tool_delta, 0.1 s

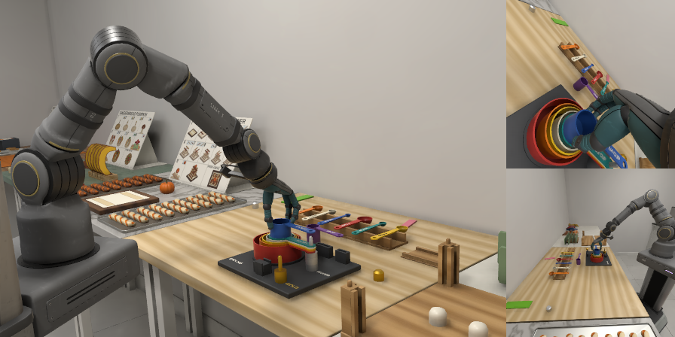R 41 343 1134, 0 100 -2, 77 1 64, 42, tips 13 11 105, 18 65 105, 3 65 105. Base. Camera 444, -1 19 98, 100 6 0

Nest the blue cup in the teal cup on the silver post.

R500500506500500500485t501513498i499492499m500495499
